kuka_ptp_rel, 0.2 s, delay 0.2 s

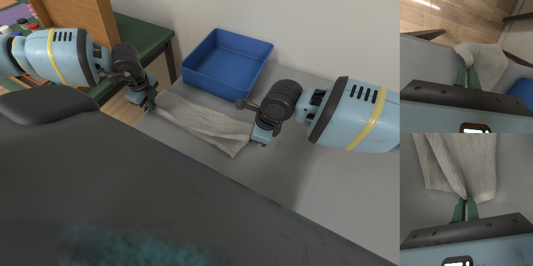R joints 113 14 -105 95 83 -73 -13, 472 -12 33, 5 2 -100, 99 11 5, 8. L joints 110 76 -104 119 -106 70 -41, 424 383 34, 12 1 -99, 99 5 12, 7. Torso joints 415. Base. Head 29 60. Camera 168 32 504, 44 24 -87, 48 -88 0

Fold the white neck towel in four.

R: PTP_REL {A1 0.95, A2 0.68, A3 1.13, A4 1.38, A5 1.06, A6 -0.94, A7 0.96}
R: GRIP(8.0)
L: PTP_REL {A1 1.24, A2 -0.37, A3 1.28, A4 -0.64, A5 2.48, A6 2.48, A7 -1.49}
L: GRIP(7.9)
